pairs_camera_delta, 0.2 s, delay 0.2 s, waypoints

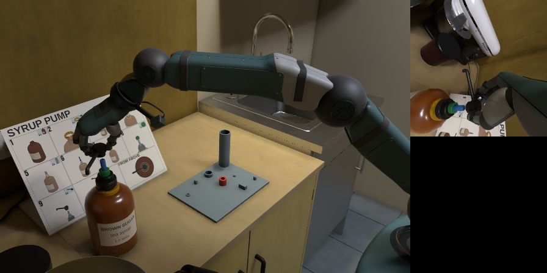R -234 25 823, -16 61 78, -93 17 -33, 22, tips 14 29 124, 23 66 125, 4 65 125. Camera 1500, 0 -88 -48

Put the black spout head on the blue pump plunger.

position x=+2 y=+15 z=+10 rotation rx=+0.2 ry=-0.2 rz=-0.4 grip=-14 thumb thumb_x=+5 thumb_y=+41 thumb_z=-21 index index_x=-3 index_y=-23 index_z=-9 middle middle_x=+1 middle_y=-20 middle_z=-10
